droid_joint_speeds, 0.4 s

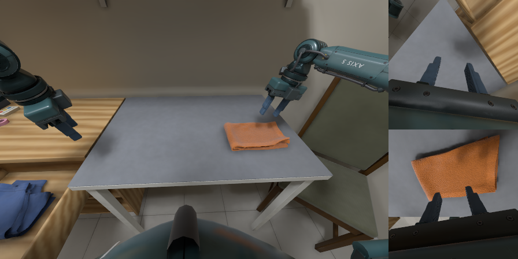R joints 106 51 -103 75 -70 87 23, 537 -317 308, 0 20 -98, 1 -98 -20, 48. L joints 123 71 -108 113 97 -89 -14, 430 332 342, 20 -1 -98, 80 58 16, 49. Torso joints 298. Base. Head -3 41. Camera 113 -4 605, 75 -4 -66, -5 -100 0

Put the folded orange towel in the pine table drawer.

[0.02, -0.09, -0.03, 0.09, -0.08, 0.00, 0.17, 0.55, 0.00, 0.00, 0.00, 0.00, 0.00, 0.00, 0.00, 0.56, 0.000, 0.000, 0.000, 0.000, 0.00, 0.00]
